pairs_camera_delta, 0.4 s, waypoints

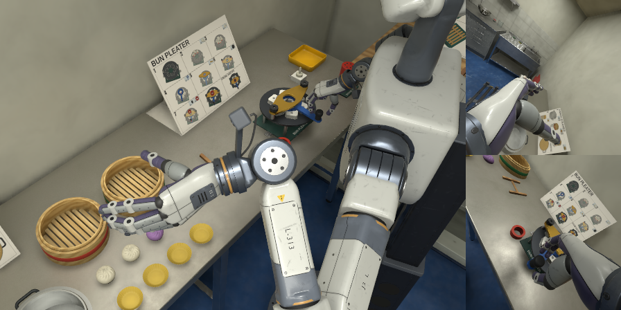R 314 -160 1632, -6 65 76, -98 -18 8, 43, tips 17 19 124, 23 77 125, 4 75 125, -10 41 60, -22 40 55. L -160 43 701, -91 -15 38, 37 -70 61, 96, tips 15 12 123, 21 -106 124, 4 -106 125, -13 -107 122, -28 -104 102. Base. Camera 1220, 4 -67 -74

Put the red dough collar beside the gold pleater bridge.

R: position x=-4 y=-10 z=-15 rotation rx=+1.1 ry=-0.4 rz=-0.6 grip=-1 thumb thumb_x=-2 thumb_y=-3 thumb_z=+0 index index_x=+1 index_y=+0 index_z=+0 middle middle_x=+2 middle_y=+2 middle_z=+0 ring ring_x=+0 ring_y=+1 ring_z=+5 little little_x=+1 little_y=-2 little_z=+5 | L: position x=+0 y=+0 z=+0 | base forward=+0 left=+0 turn_left=+0.0
